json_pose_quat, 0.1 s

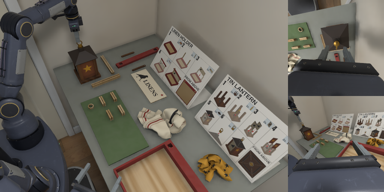R 302 -288 1081, 75 63 -18, 64 -77 -5, 110. L 468 496 1092, 0 1 -100, 23 97 1, 47. Base. Camera 278 -626 1860, 31 57 -76, 88 -48 0
{"right": {"position": [0.302, -0.288, 1.081], "rotation": [0.234, -0.727, -0.247, -0.596], "gripper": 0.110}, "left": {"position": [0.468, 0.496, 1.092], "rotation": [0.002, -0.114, -0.994, -0.006], "gripper": 0.047}, "base": [0.000, 0.000, 0.000]}

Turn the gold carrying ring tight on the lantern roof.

{"right": {"rotation": [0.234, -0.727, -0.247, -0.597]}, "left": {"position": [0.438, 0.475, 1.115], "gripper": 0.070}}
